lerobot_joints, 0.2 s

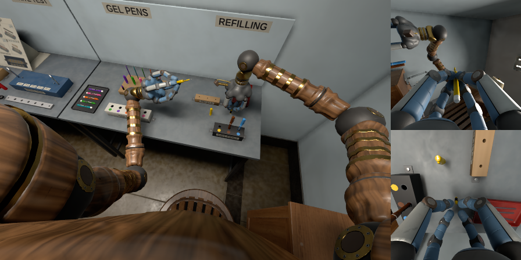R joints 32 68 -89 97 68 -93 109, 672 -71 74, -1 0 -100, 71 -71 -1, 21, tips 0 -21 179, 21 0 179, 0 21 179, -20 0 179. L joints 35 10 -14 95 128 -101 156, 560 203 292, -3 -86 50, 68 36 64, 7, tips 0 13 179, 13 0 179, -1 -14 178, -13 0 179. Torso joints 366. Camera 102 15 772, 47 10 -88, 22 -98 0
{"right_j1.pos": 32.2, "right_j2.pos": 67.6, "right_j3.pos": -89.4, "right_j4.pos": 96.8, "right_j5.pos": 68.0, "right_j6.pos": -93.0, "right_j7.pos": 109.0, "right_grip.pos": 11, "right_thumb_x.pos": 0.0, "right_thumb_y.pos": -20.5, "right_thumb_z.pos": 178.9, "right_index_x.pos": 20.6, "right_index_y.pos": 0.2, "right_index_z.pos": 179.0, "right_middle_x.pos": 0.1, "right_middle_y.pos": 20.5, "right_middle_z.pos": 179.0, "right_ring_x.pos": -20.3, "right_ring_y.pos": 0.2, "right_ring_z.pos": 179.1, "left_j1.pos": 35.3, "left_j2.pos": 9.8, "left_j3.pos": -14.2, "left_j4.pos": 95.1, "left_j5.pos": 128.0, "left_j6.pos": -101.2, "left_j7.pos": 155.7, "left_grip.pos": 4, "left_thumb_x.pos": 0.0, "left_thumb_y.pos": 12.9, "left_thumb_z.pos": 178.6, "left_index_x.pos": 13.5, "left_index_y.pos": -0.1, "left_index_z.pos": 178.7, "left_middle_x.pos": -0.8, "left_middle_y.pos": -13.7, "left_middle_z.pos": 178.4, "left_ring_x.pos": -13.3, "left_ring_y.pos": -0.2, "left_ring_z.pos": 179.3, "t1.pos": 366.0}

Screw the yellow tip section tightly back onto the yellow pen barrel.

{"right_j1.pos": 32.1, "right_j2.pos": 67.3, "right_j3.pos": -89.9, "right_j4.pos": 96.7, "right_j5.pos": 67.3, "right_j6.pos": -92.8, "right_j7.pos": 109.1, "right_grip.pos": 11, "right_thumb_x.pos": 0.0, "right_thumb_y.pos": -20.6, "right_thumb_z.pos": 178.9, "right_index_x.pos": 20.7, "right_index_y.pos": 0.2, "right_index_z.pos": 178.9, "right_middle_x.pos": 0.1, "right_middle_y.pos": 20.6, "right_middle_z.pos": 179.0, "right_ring_x.pos": -20.4, "right_ring_y.pos": 0.2, "right_ring_z.pos": 179.0, "left_j1.pos": 35.3, "left_j2.pos": 9.8, "left_j3.pos": -14.2, "left_j4.pos": 95.0, "left_j5.pos": 128.0, "left_j6.pos": -101.2, "left_j7.pos": 155.6, "left_grip.pos": 0, "left_thumb_x.pos": -1.0, "left_thumb_y.pos": 7.8, "left_thumb_z.pos": 176.4, "left_index_x.pos": 4.8, "left_index_y.pos": -0.5, "left_index_z.pos": 174.0, "left_middle_x.pos": -1.4, "left_middle_y.pos": -6.9, "left_middle_z.pos": 174.0, "left_ring_x.pos": -2.4, "left_ring_y.pos": 0.2, "left_ring_z.pos": 173.4, "t1.pos": 366.0}
